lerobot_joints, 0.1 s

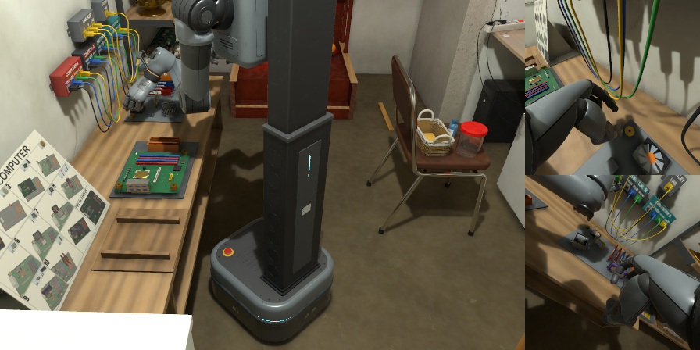R joints 57 81 -98 129 22 -26 56, 450 -150 154, 0 0 -100, 73 69 0, 16, tips 17 24 108, 26 69 109, 6 44 75, -13 40 66. L joints 7 0 -22 83 -37 -98 144, 526 237 72, 45 10 -89, 38 -92 9, 14, tips 17 -25 123, 25 -68 125, 6 -44 74, -13 -40 67. Torso joints 762. Base. Camera -920 917 872, 58 -55 -60, -69 -73 0
{"right_j1.pos": 56.7, "right_j2.pos": 81.4, "right_j3.pos": -98.0, "right_j4.pos": 129.3, "right_j5.pos": 21.9, "right_j6.pos": -25.8, "right_j7.pos": 55.9, "right_grip.pos": 17, "right_thumb_x.pos": 17.2, "right_thumb_y.pos": 23.7, "right_thumb_z.pos": 107.7, "right_index_x.pos": 26.0, "right_index_y.pos": 68.7, "right_index_z.pos": 108.9, "right_middle_x.pos": 5.6, "right_middle_y.pos": 43.5, "right_middle_z.pos": 74.5, "right_ring_x.pos": -13.1, "right_ring_y.pos": 40.4, "right_ring_z.pos": 66.4, "left_j1.pos": 7.2, "left_j2.pos": 0.3, "left_j3.pos": -22.4, "left_j4.pos": 83.1, "left_j5.pos": -36.5, "left_j6.pos": -97.5, "left_j7.pos": 144.4, "left_grip.pos": 14, "left_thumb_x.pos": 16.8, "left_thumb_y.pos": -25.5, "left_thumb_z.pos": 123.0, "left_index_x.pos": 25.4, "left_index_y.pos": -67.9, "left_index_z.pos": 124.7, "left_middle_x.pos": 5.6, "left_middle_y.pos": -43.9, "left_middle_z.pos": 74.5, "left_ring_x.pos": -13.1, "left_ring_y.pos": -40.4, "left_ring_z.pos": 66.6, "t1.pos": 761.7, "forward.pos": 0.0, "left.pos": 0.0, "turn_left.pos": 0.0}

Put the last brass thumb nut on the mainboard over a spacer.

{"right_j1.pos": 56.7, "right_j2.pos": 81.5, "right_j3.pos": -98.0, "right_j4.pos": 129.5, "right_j5.pos": 21.8, "right_j6.pos": -26.1, "right_j7.pos": 56.0, "right_grip.pos": 17, "right_thumb_x.pos": 17.3, "right_thumb_y.pos": 23.4, "right_thumb_z.pos": 106.9, "right_index_x.pos": 26.0, "right_index_y.pos": 68.6, "right_index_z.pos": 108.9, "right_middle_x.pos": 5.6, "right_middle_y.pos": 43.7, "right_middle_z.pos": 74.0, "right_ring_x.pos": -13.3, "right_ring_y.pos": 40.6, "right_ring_z.pos": 65.9, "left_j1.pos": 11.1, "left_j2.pos": -1.4, "left_j3.pos": -21.9, "left_j4.pos": 76.9, "left_j5.pos": -36.6, "left_j6.pos": -95.6, "left_j7.pos": 148.6, "left_grip.pos": 15, "left_thumb_x.pos": 16.6, "left_thumb_y.pos": -24.9, "left_thumb_z.pos": 123.1, "left_index_x.pos": 25.5, "left_index_y.pos": -68.4, "left_index_z.pos": 124.8, "left_middle_x.pos": 5.6, "left_middle_y.pos": -43.2, "left_middle_z.pos": 74.2, "left_ring_x.pos": -13.2, "left_ring_y.pos": -40.2, "left_ring_z.pos": 66.2, "t1.pos": 761.7, "forward.pos": 0.0, "left.pos": 0.0, "turn_left.pos": 0.0}
